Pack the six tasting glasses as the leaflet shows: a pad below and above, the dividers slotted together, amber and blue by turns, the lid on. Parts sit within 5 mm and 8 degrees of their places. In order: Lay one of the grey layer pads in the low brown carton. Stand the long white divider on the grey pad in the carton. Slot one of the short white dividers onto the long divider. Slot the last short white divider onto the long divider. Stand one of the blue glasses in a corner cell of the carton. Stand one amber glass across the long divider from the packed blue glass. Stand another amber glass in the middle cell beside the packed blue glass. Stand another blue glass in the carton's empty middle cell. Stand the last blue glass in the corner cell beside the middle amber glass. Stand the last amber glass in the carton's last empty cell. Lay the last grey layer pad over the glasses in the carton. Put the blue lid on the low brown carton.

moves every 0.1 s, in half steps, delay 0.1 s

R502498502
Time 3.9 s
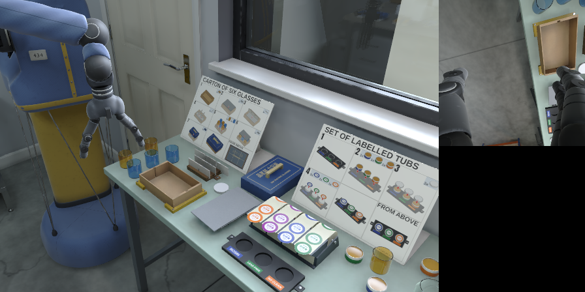C531 R414665523500600501591500542152t500408677i515590678m485590678e308548535

B501499501
R500498504 B502496504
B504492509
B506487514
B508483518
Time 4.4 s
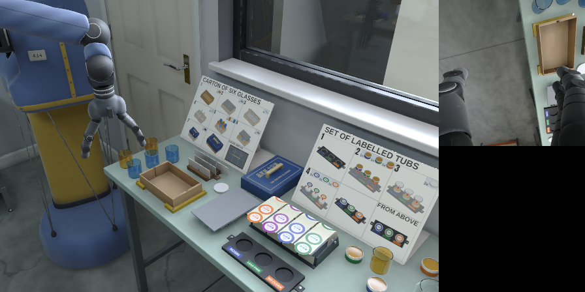C531 R415665523500600501590500544152t500408677i515590678m485590678e308548533

B510480523
B512476527
B514472531
B516468535
B518465539
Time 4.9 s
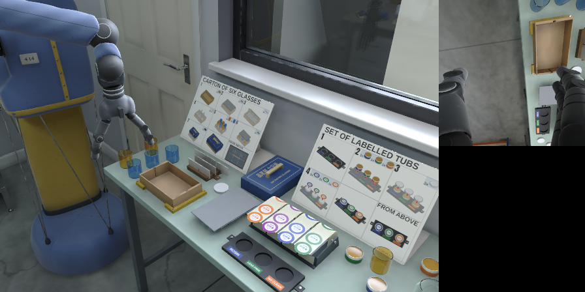C531 R423665523500600501585500553152t500408677i515590678m485590678e315548523

B520461543
B522458547
B523455550
B524453552
B527450557
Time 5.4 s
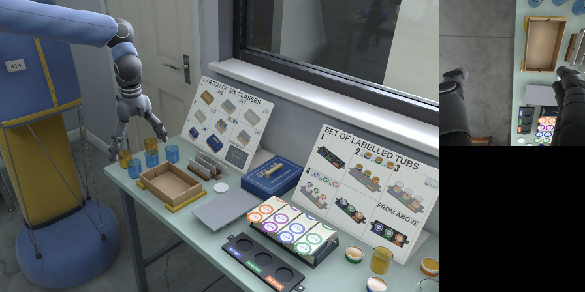C531 R436665525500600501574500567152t500408677i515590678m485590678e329548507

B528448558
B529445561
B531443564
B532442566
B532441567
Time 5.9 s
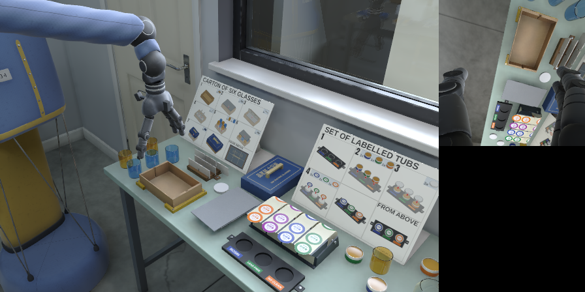C531 R453665531499600501557500582152t500408677i515590678m485590678e353548489

B533440568
B534438569
R500498502 B534438570
B534437571
B534437571
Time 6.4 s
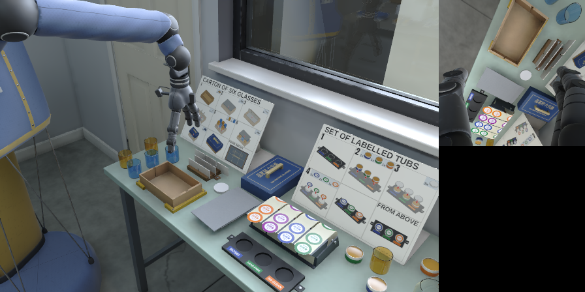C531 R470665542499600501533500594152t500408677i515590678m485590678e385548476

B535437571
B535438570
B534437571
B534438570
B533440568
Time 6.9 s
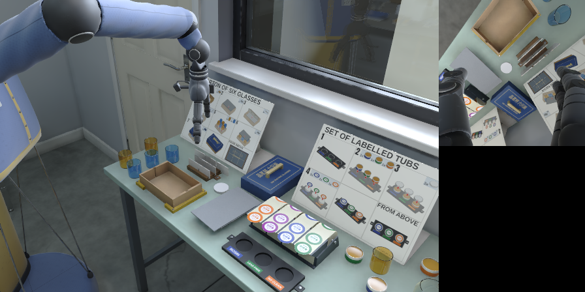C531 R484665558499600500506500600152t500408677i515590678m485590678e419548471

B532442566
B531443564
B530444563
B528447560
B528449558
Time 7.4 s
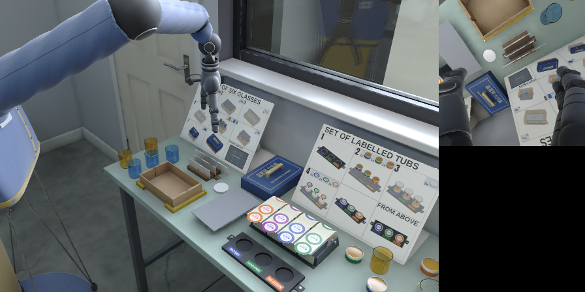C531 R492665575499600500482500598152t500408677i515590678m485590678e451548475

B527451555
B525453552
B522456549
B521460545
B519463541
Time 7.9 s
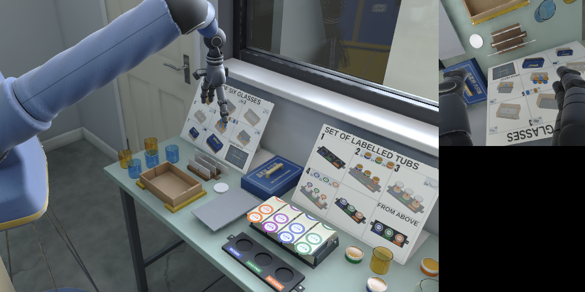C531 R496665590499600500462500593152t500408677i515590678m485590678e477548484

B518465538
B516469534
B513473530
B511477526
B510481521
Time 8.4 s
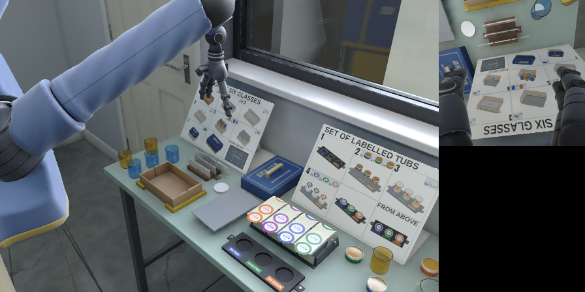C531 R496665600499600500451500587152t500408677i515590678m485590678e492548493

B508485517
B505489513
B503493508
hold
hold
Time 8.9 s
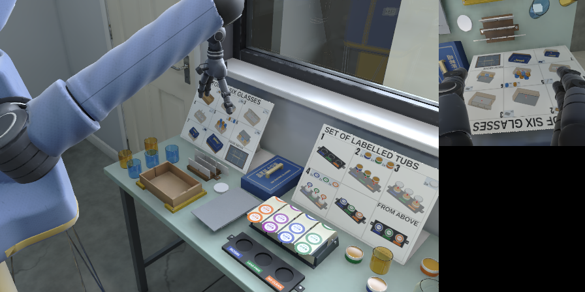C531 R496665605499600500446500584152t500408677i515590678m485590678e498548498

hold
hold
hold
R495502484t500503500i500497500m500497500
R491508463500498502500t500511500i500489500m500489500
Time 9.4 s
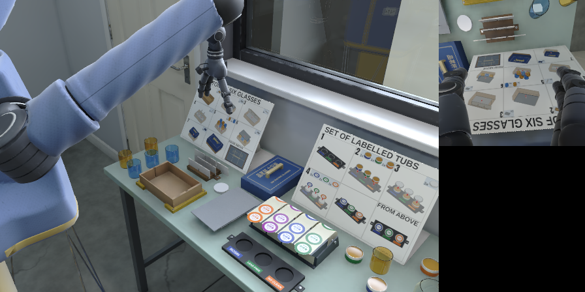C531 R496665604499600500446500584152t500408677i515590678m485590678e498548498

R485516439498498502500t500508503i500494502m500494502
R483522418498498502500t500501499i500499499m500499499
R482526408498496504500t500501499i500497499m500497499e534508431
R480526404498496504500t500501498i500498499m500498499e530508430
R480526406496496504500t500503499i500497499m500497499e530512430
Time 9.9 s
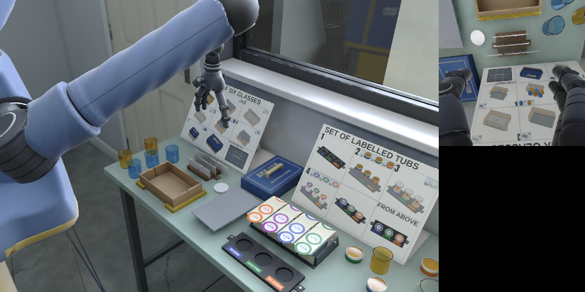C531 R493671584497600499444499583142t500416677i515581678m485581678e506549483

R480528404496496506500t500507502i500495501m500495501e528516430
R482526404496496504500t500519504i500485503m500485503
R480526402496496504500t500502501i500497501m500497501
R480526404496496504500t500495498i500504499m500504499
R480528404496496504500e520516427
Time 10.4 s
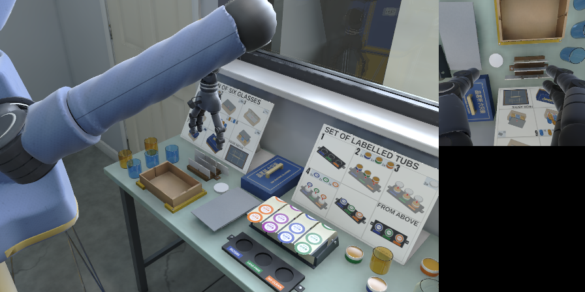C531 R488679557494600496441500580123t500427679i515572680m485572680e513552462

R480526404496498506500e516516427
R480526406496498504500e516518423
R480528406496496504500e514520425
R480526404496496504500e510520425
R480526404496496504500e508522422
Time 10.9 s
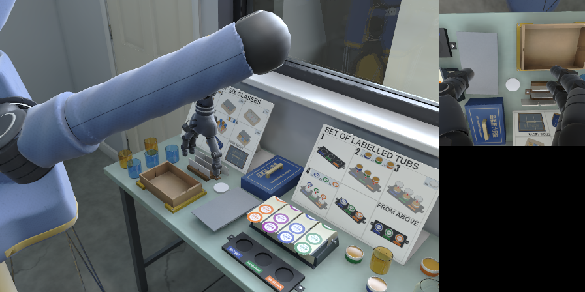C531 R484686532492599494438500579136t500420677i515579678m485579678e518556442

R480526404496496504500e507524420
R480526404496496504500e504526422
R480526404496496504500e503528418
R482526408496496504500e498526422
R483524416e496526427
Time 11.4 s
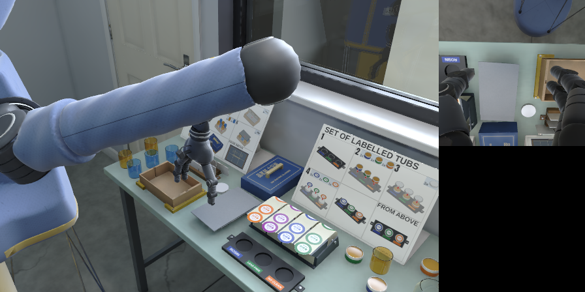C531 R479695503488599491435500576136t500420677i515579678m485579678e519562420

R485518435496498502500e497522442
R490510457e497516462
R494504479e498506482
Re501504490
hold
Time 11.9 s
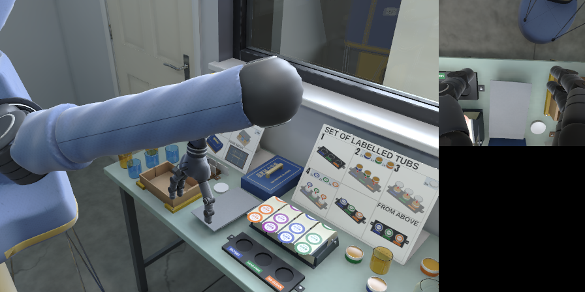C531 R476699489487599489434500575136t500420677i515579678m485579678e518566407

hold
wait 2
R496496502
R494494501
hold
hold
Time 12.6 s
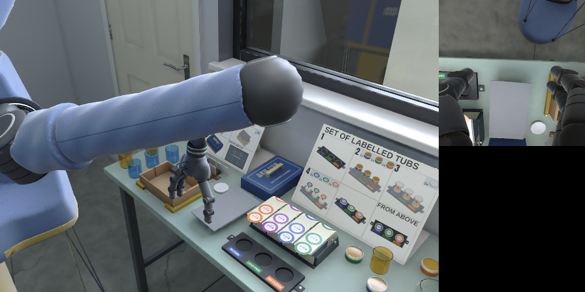C531 R476698489487599489434500575136t500420677i515579678m485579678e518566407

hold
R505508506502500498500
R513518515504500494500
R522532524507502491500
R530542531509504489500
R533546533511504487500
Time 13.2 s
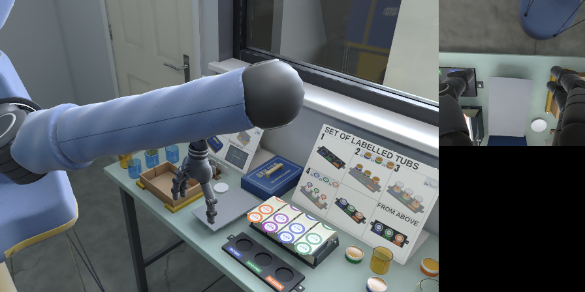C531 R479702492490599491434500575136t500420677i515579678m485579678e519569409

R534546531511502487500e517566491
R522546522509502491500e515568489
R513546513507502493500
R505538508
R498528504
